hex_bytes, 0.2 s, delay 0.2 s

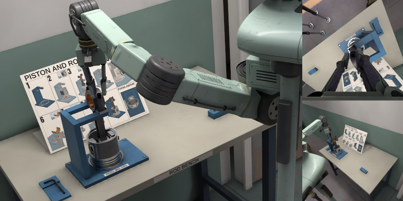R -235 653 1332, 0 100 0, -100 0 2, 19. Base. Camera 1711, -5 47 88, 99 11 0

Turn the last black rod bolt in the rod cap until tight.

8008008007FE7FEA72FF4800800800
